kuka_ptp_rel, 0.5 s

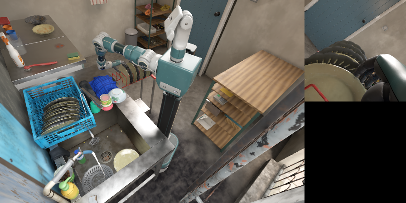R joints -9 93 -97 72 -52 64 -46, -198 -570 304, -40 38 -84, -88 12 47, 53, tips 15 14 124, 21 81 126, 4 82 125, -12 81 122, -27 83 109. Torso joints 733. Base. Camera 771 194 1251, -61 -26 -75, -48 87 9

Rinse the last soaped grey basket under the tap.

PTP_REL {A1 0.84, A2 13.19, A3 2.99, A4 11.54, A5 0.09, A6 4.68, A7 -0.20}
GRIP(52.5)
